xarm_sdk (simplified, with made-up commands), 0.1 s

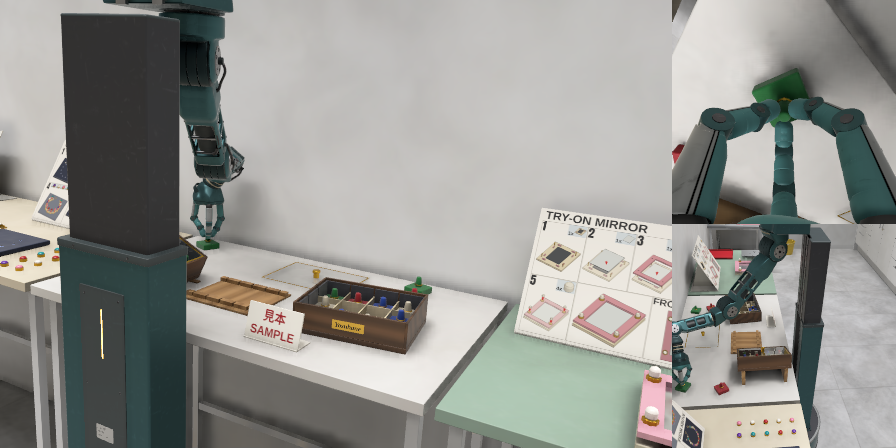R 513 301 47, 0 0 -100, 21 -98 0, 11, tips 0 -13 153, 12 7 153, -13 7 152. Base. Camera -971 -890 538, 87 44 -23, 46 -88 6
arm.set_servo_cartesian([512.9, 301.1, 47.4, -179.7, 0.0, 12.1])
arm.set_gripper_position(65)
arm.move_thumb(0.0, -13.4, 152.7)
arm.move_index(12.0, 6.9, 152.8)
arm.move_middle(-12.7, 7.4, 152.3)
base.move(0.0, 0.0, 0.0)

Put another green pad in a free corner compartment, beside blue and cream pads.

arm.set_servo_cartesian([512.9, 301.2, 49.3, -179.7, 0.1, 12.1])
arm.set_gripper_position(0)
arm.move_thumb(0.0, -12.4, 152.7)
arm.move_index(11.0, 6.9, 152.8)
arm.move_middle(-8.8, 5.4, 152.3)
